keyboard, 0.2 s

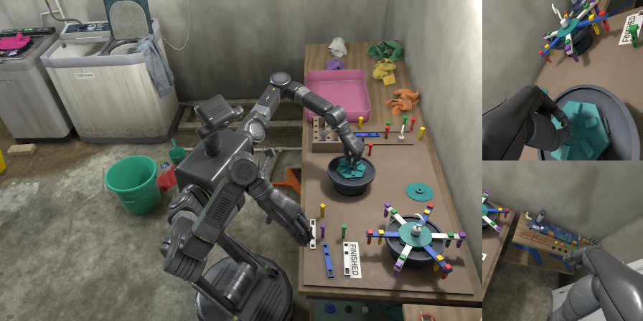R 27 851 676, 0 100 0, 86 0 -50, 96, tips 15 -12 123, 21 106 124, 4 106 125, -13 107 122, -28 104 102. L 341 1207 1286, 2 100 -2, -67 3 74, 0, tips 16 -37 124, 16 -54 126, 6 -45 63, -11 -43 55, -22 -42 51. Base. Camera 1352, -8 66 75, 99 12 0

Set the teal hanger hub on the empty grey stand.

R> d2 L> d1 r9
